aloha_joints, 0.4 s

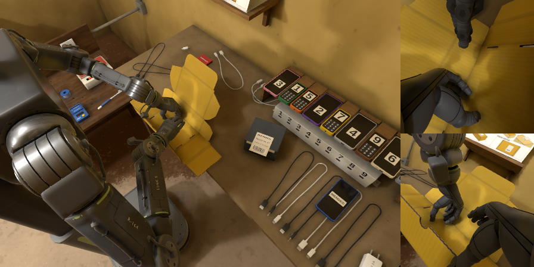R joints -1 41 -56 128 -21 -45 65, 347 -37 923, 27 33 -91, 88 29 37, 81, tips 13 -12 103, 17 89 104, 3 89 106, -11 90 102, -23 88 86. L joints 34 35 -77 110 16 -64 47, 404 50 866, -4 8 -100, -86 50 8, 30, tips 13 -18 105, 18 -61 104, 3 -61 105, -10 -61 102, -23 -63 92. Torso joints 851. Base. Camera 167 -533 1668, 29 46 -84, 77 -64 -9
[0.600, 0.608, -1.338, 1.919, 0.281, -1.113, 0.827, 0.38, 0.013, -0.018, 0.105, 0.018, -0.061, 0.104, 0.003, -0.061, 0.105, -0.010, -0.061, 0.102, -0.023, -0.063, 0.092, -0.012, 0.708, -0.979, 2.230, -0.370, -0.790, 1.130, 1.00, 0.013, -0.012, 0.103, 0.017, 0.089, 0.104, 0.003, 0.089, 0.106, -0.011, 0.090, 0.102, -0.023, 0.088, 0.086, 0.851, 0.000, 0.000, 0.000]

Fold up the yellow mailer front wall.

[0.598, 0.591, -1.350, 1.880, 0.288, -1.113, 0.816, 0.52, 0.013, -0.017, 0.105, 0.020, -0.084, 0.104, 0.003, -0.061, 0.106, -0.010, -0.061, 0.102, -0.023, -0.063, 0.092, 0.268, 0.738, -1.134, 2.207, 0.122, -0.976, 0.846, 1.00, 0.013, -0.010, 0.104, 0.017, 0.089, 0.104, 0.003, 0.089, 0.106, -0.011, 0.089, 0.102, -0.023, 0.088, 0.086, 0.850, 0.000, 0.000, 0.000]
